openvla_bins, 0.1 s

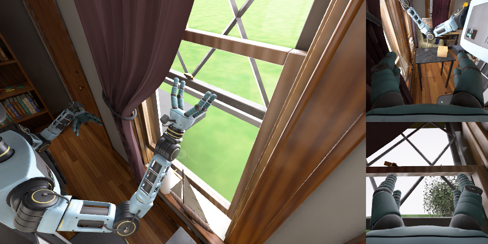R 35 -104 546, 40 -89 -20, 72 44 -53, 112, tips 19 -66 131, 19 66 131, -19 66 131, -19 -66 131. L -533 25 951, 64 54 -54, -77 44 -47, 112, tips 19 66 131, 19 -66 131, -19 -66 131, -19 66 131. Camera 1788, 0 -77 -64

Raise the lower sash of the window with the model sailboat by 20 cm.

done
